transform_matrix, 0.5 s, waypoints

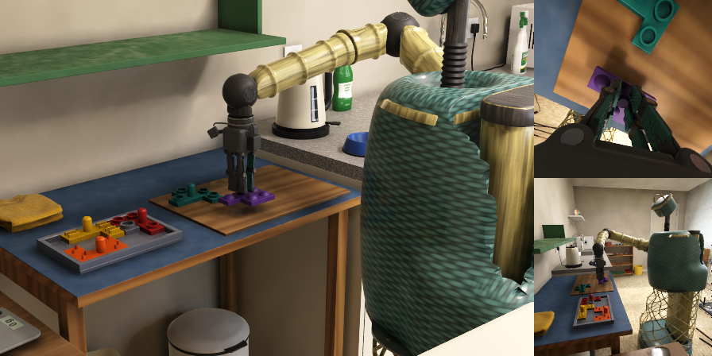R 621 32 78, 0 0 -100, 25 -97 0, 17. Camera -773 1194 709, 71 -63 -32, -67 -75 0
matrix: 0.968 0.252 0.001 0.621 0.252 -0.968 0.000 0.032 0.001 0.000 -1.000 0.078; gripper: 0.017

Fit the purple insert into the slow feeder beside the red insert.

matrix: 0.940 -0.342 -0.002 0.617 -0.342 -0.940 -0.003 0.089 -0.001 0.003 -1.000 0.123; gripper: 0.001
